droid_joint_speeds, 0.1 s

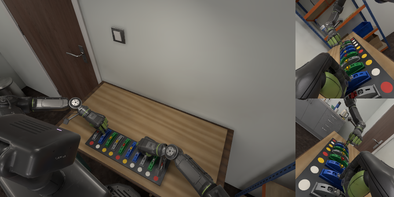R joints 78 50 -102 115 130 -31 -70, 336 -27 67, -4 39 -92, -14 91 39, 0, tips 21 44 81, 17 50 125, 6 43 74, -10 40 66, -23 39 60. L joints 12 86 -38 122 138 -42 -85, 300 215 68, 5 -38 -92, -14 91 -38, 0, tips 21 -44 81, 17 -48 125, 6 -44 74, -10 -40 66, -22 -39 60. Torso joints 384. Base. Camera 78 -280 883, 53 40 -74, 59 -80 -1

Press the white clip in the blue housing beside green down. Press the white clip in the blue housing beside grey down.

[0.00, 0.00, 0.01, -0.01, 0.01, -0.01, 0.00, 1.00, 0.000, 0.000, 0.000, 0.000, 0.000, 0.000, 0.000, 0.000, 0.000, 0.000, 0.000, 0.000, 0.000, 0.000, 0.000, 0.01, -0.01, 0.00, -0.01, -0.01, -0.01, 0.02, 1.00, 0.000, 0.000, 0.000, 0.000, 0.000, 0.000, 0.000, 0.000, 0.000, 0.000, 0.000, 0.000, 0.000, 0.000, 0.000, -0.002, 0.000, 0.000, 0.00]
